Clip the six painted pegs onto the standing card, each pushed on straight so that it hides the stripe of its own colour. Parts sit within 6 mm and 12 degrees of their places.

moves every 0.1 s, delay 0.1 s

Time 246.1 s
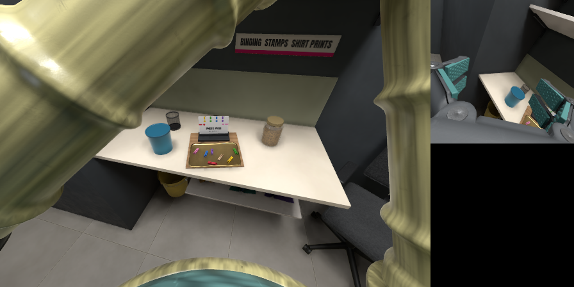C539 R414541314448519583582482555112e540473310

hold
B500500505
B500500517
B500500533
R498500500 B500500547
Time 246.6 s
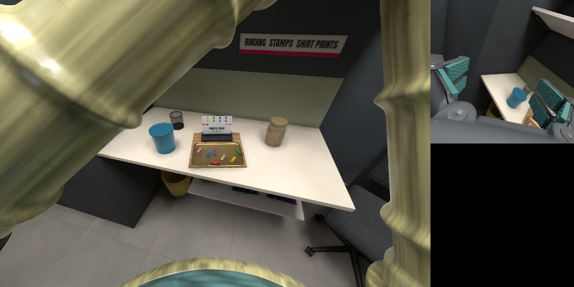C539 R414541314448519583582482555112e540473310

R498500499 B500500558
B500500566
B500500567
B500500565
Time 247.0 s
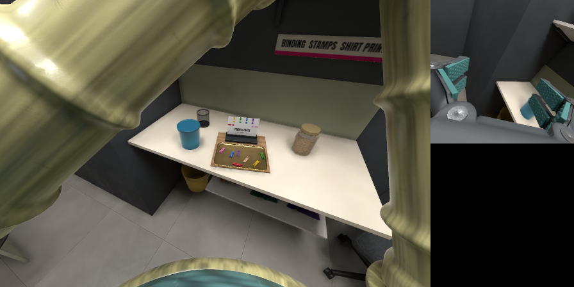C539 R414541314448519583582482555112e540473310

B500500558
R500500500 B500500548
B500500534
R501500500 B500500517
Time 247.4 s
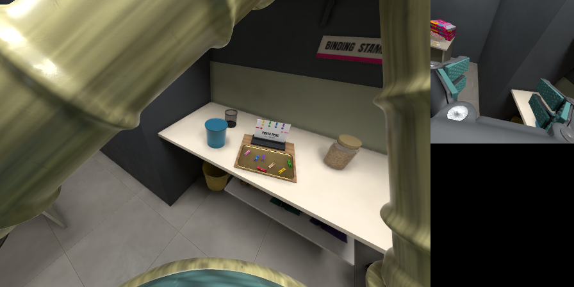C539 R413541314448519584582482555112e540473310

hold
hold
R501500500
R500500501
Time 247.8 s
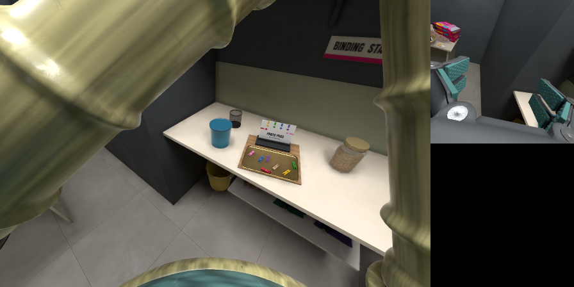C539 R414541314448519583582482555112e540473310

hold
hold
hold
hold
R506503505
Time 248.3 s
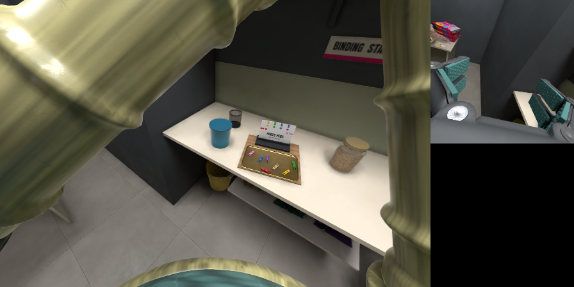C539 R414541314448519583582482555112e540473310

R513507510499501500500
R522513517497503500500
R530518522496505501500
R535521527494506501500
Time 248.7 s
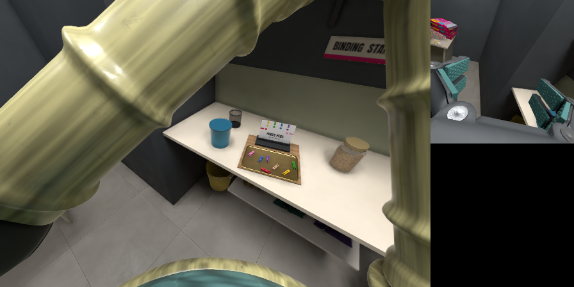C539 R423547321451521585584485552112e548476315

R539524529492508500500
R541525530492510501500
R540526530492510501500
R539526531491511501500
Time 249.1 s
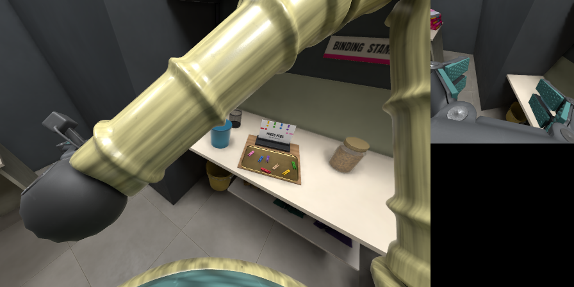C539 R441558333462531587590492542112e562483322

R539525530491512501500
R539525530492512501500
R539526529492512501500e527515509
R539526530492513501500
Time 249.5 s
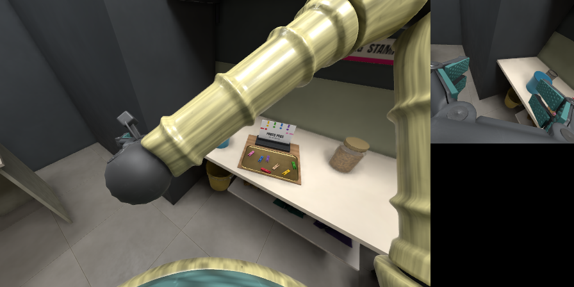C539 R459569346476541588596499527112e575491328

R539525530492514502500
R538525530492514502500
R538525529493514501500
R539526529493514501500
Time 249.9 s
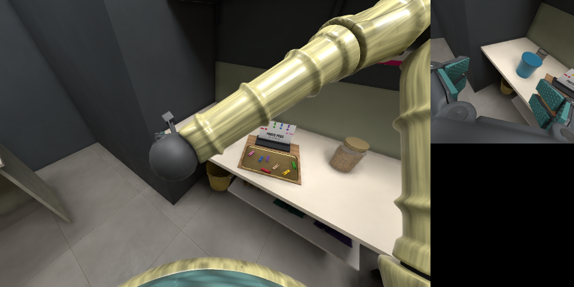C539 R476581359493551586600504506112e587499331

R538526530493515501460
R538525531494515501460
R538525530495515501460
R539525530495515501500
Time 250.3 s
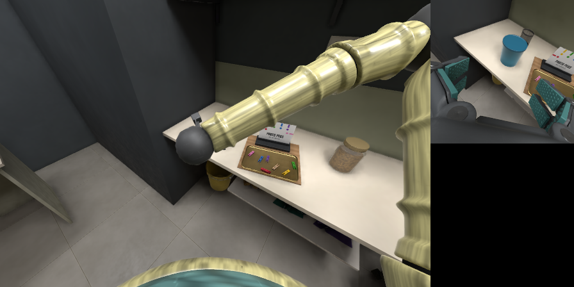C539 R494592372510559580598506483112e597508334

R539526530495514501500
R538526530495514501460
R538525530496515500460
R538525530497515500475
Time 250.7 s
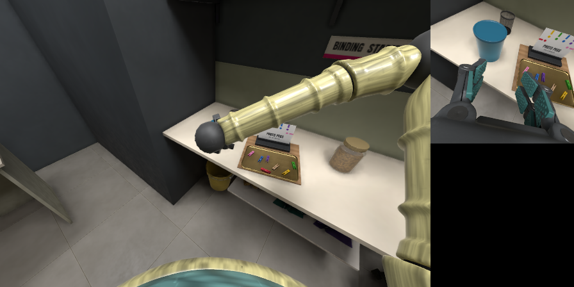C539 R511604385526565572592505462053e606517335

R538526531497514500500
R539527531497514500500
R539527531498514499500
R538527530498513499500
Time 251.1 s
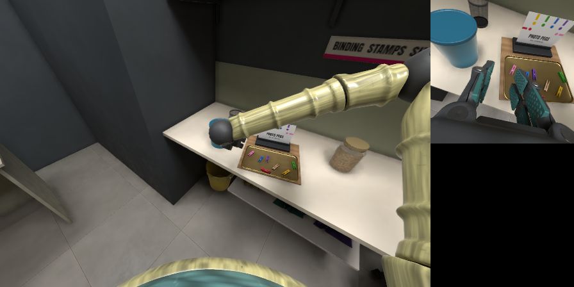C539 R529616399541568561582503443040e611525337

R537527530498513499500
R534526527499511499500
R529523523500509499500
R519518515500506499500
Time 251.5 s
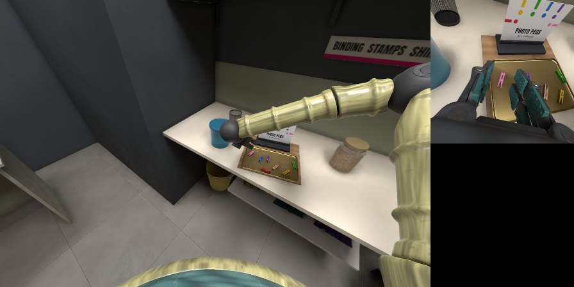C539 R545628410551569552571500429040e615534339

R510512509500503500500
R503506504500501500500
hold
hold
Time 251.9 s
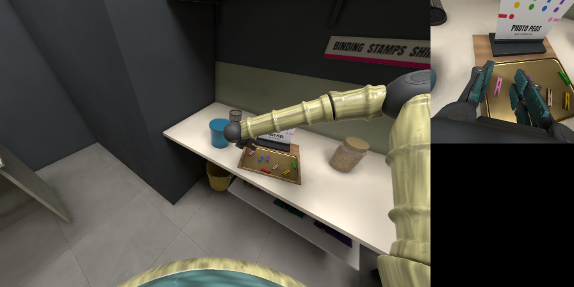C539 R548632413553569550569500427040e615536340

hold
hold
hold
R499499500
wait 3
R501509499500500500476e502508502
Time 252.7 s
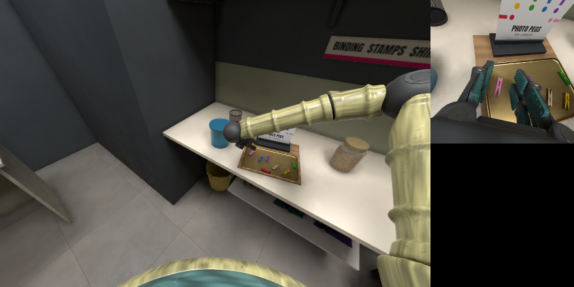C539 R548632413553569550569500427040e615536340

R502518499
R503522500
R502522500
R500519499
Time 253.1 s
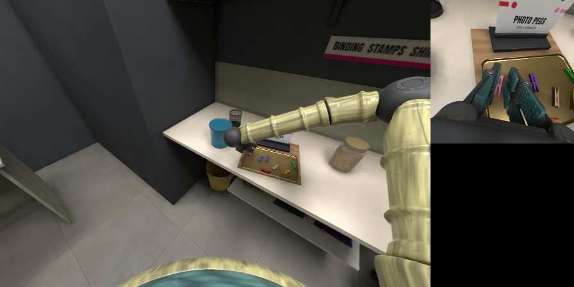C539 R549641412553569550569500427016e615541342

R499515499
R499510499
R500505500
hold
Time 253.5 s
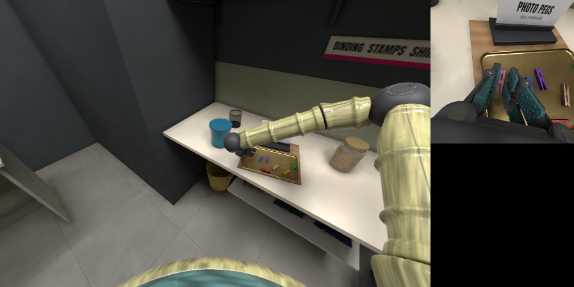C539 R549645412553568550569500427016e614544343

hold
R499500500500500500484
hold
hold
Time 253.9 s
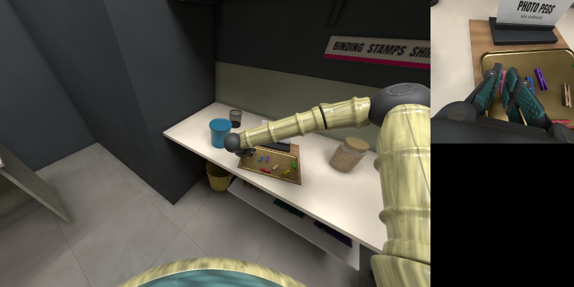C539 R549646412553569550569500427008e614544343

hold
hold
hold
R501491499499499500500
R503483498498497500500
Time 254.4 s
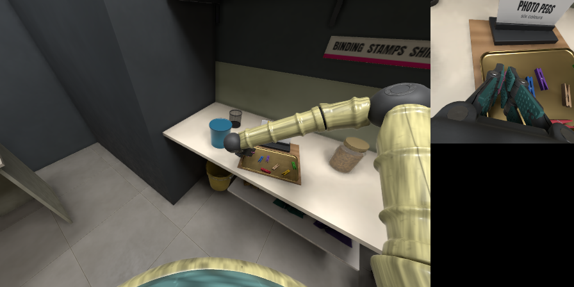C539 R549644412553569550569499428007e615543342

R512480497495491501500
R523484496492484502500
R534486495489477504500
R542488495488472504500
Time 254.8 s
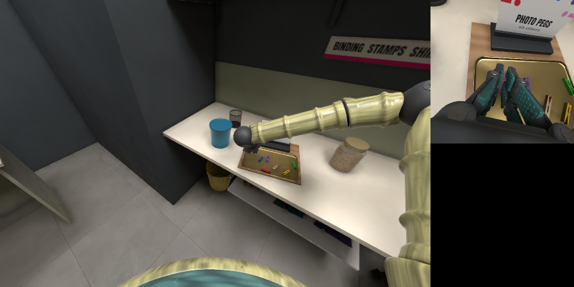C539 R558637410539576552584494446007e630538329

R545489496489469504500
R545490497490468504500
R542492499493471504500e546503444
R537493500496474504500
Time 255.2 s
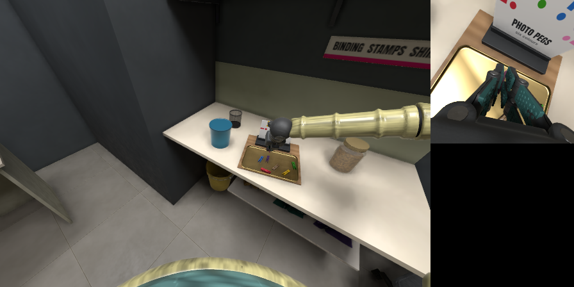C539 R577633409509585552599496490007e654538303

R533493501497475503500
R532493503498476503500
R530494503499478503500
R529494504500479503500
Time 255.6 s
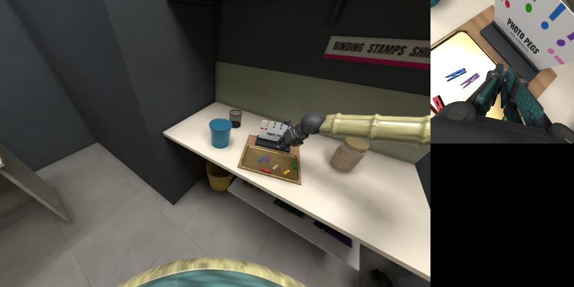C539 R592630409486587548597501525007e665543287

R529494505501478504500
R528494507502478504500e516533482
R528494507503478504500e515538484
R529494509505477504500e510532490
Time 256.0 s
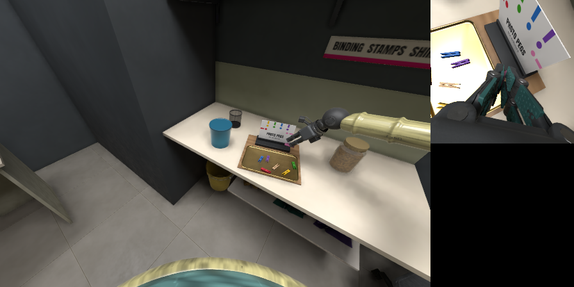C539 R604627412466584542583506555007e671555279

R528493511506476505500e505524497
R525493512506476506500
R523493517508476507500
R521493521510475507500
